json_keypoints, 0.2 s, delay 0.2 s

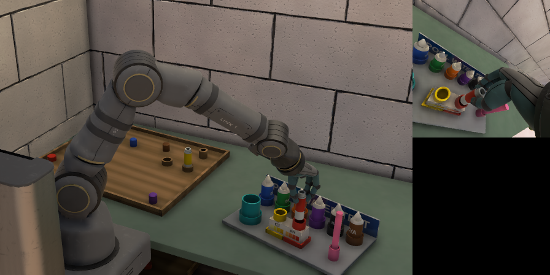R 379 -387 997, 4 0 -100, 81 -58 3, 15, tips 13 25 104, 20 53 105, 6 52 105. Base. Camera -744 -634 1692, 82 36 -44, 41 -91 2
{"arm": {"points": [374.5, -386.9, 1116.6, 364.4, -376.4, 996.2, 393.1, -396.9, 997.1], "thumb": [13.0, 24.5, 104.0], "index": [19.7, 52.7, 105.2], "middle": [5.6, 52.3, 104.9]}, "base": [0.0, 0.0, 0.000]}

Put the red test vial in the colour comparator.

{"arm": {"points": [373.9, -388.0, 1104.2, 370.1, -381.3, 984.0, 386.9, -393.4, 984.6], "thumb": [14.4, 34.5, 101.1], "index": [18.7, 46.7, 103.3], "middle": [5.3, 49.0, 104.1]}, "base": [-0.1, 0.1, 0.000]}
